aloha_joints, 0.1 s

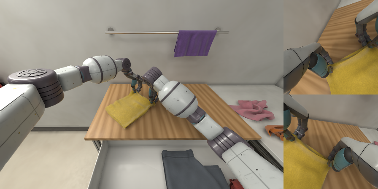R joints 84 21 -46 97 24 -112 83, 811 -79 206, -7 16 -98, 75 -65 -16, 0, tips 23 51 151, 29 72 154, 6 70 153. L joints 118 22 -95 57 102 -58 -15, 941 47 204, -17 8 -98, -65 74 17, 2, tips 19 -49 151, 29 -72 153, 6 -73 153. Torso joints 380. Base. Head 0 36. Camera 241 0 680, 81 0 -59, 0 -100 0
[2.068, 0.375, -1.661, 0.992, 1.781, -1.014, -0.262, 0.02, 0.019, -0.049, 0.151, 0.029, -0.072, 0.153, 0.006, -0.073, 0.153, 1.465, 0.369, -0.810, 1.688, 0.421, -1.955, 1.445, 0.00, 0.023, 0.051, 0.151, 0.029, 0.072, 0.154, 0.006, 0.070, 0.153, 0.380, 0.000, 0.000, 0.000, 0.001, 0.628]

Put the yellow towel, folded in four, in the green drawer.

[2.083, 0.407, -1.658, 1.034, 1.797, -0.985, -0.258, 0.00, 0.025, -0.074, 0.140, 0.029, -0.054, 0.146, 0.006, -0.064, 0.149, 1.486, 0.368, -0.822, 1.708, 0.403, -1.981, 1.448, 0.00, 0.025, 0.077, 0.140, 0.029, 0.051, 0.146, 0.007, 0.061, 0.149, 0.382, 0.000, 0.000, 0.000, 0.001, 0.628]
